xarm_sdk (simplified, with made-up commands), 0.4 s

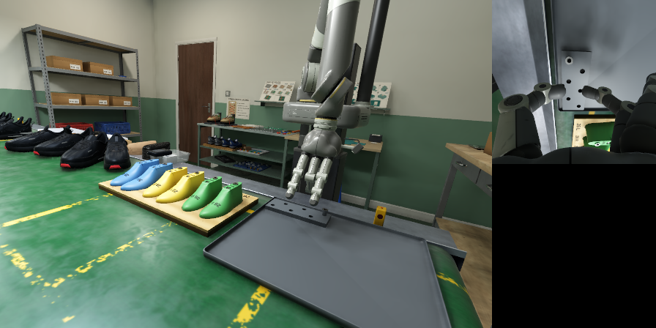R 380 156 87, 5 0 -100, 99 9 5, 26, tips 0 -26 158, 30 124 157, 0 24 160, -30 125 157. Base. Camera 1006 359 317, -78 -57 -26, -60 80 7
arm.set_servo_cartesian([380.5, 155.9, 87.2, 177.3, 0.4, 95.3])
arm.set_gripper_position(147)
arm.move_thumb(0.0, -25.9, 157.9)
arm.move_index(30.3, 124.5, 157.1)
arm.move_middle(0.0, 23.7, 160.2)
arm.move_ring(-30.3, 124.6, 157.1)
base.move(0.0, 0.0, 0.0)

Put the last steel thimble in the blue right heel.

arm.set_servo_cartesian([369.0, 192.6, 61.6, 177.2, 0.1, 95.4])
arm.set_gripper_position(145)
arm.move_thumb(0.0, -26.0, 157.8)
arm.move_index(30.3, 124.4, 157.2)
arm.move_middle(0.0, 24.0, 159.5)
arm.move_ring(-30.3, 125.1, 156.7)
